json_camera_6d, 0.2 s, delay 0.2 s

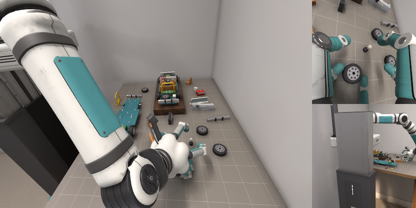R 81 129 446, 48 2 88, 76 49 -42, 86, tips 0 -51 147, 48 -16 147, 30 42 146, -29 41 147, -48 -16 147. Base. Camera 406, -11 -83 -55
{"arm": {"position": [0.081, 0.129, 0.446], "rotation": [0.441, -0.870, -0.222, 0.760, 0.493, -0.423], "gripper": 0.086, "thumb": [0.000, -0.051, 0.147], "index": [0.048, -0.016, 0.147], "middle": [0.030, 0.042, 0.146], "ring": [-0.029, 0.041, 0.147], "little": [-0.048, -0.016, 0.147]}, "base": [0.000, 0.000, 0.000]}

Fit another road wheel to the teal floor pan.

{"arm": {"position": [0.080, 0.131, 0.446], "rotation": [0.441, -0.870, -0.222, 0.759, 0.494, -0.424], "gripper": 0.055, "thumb": [0.000, -0.036, 0.144], "index": [0.029, -0.009, 0.142], "middle": [0.019, 0.025, 0.142], "ring": [-0.018, 0.024, 0.142], "little": [-0.029, -0.010, 0.142]}, "base": [0.000, 0.000, 0.000]}
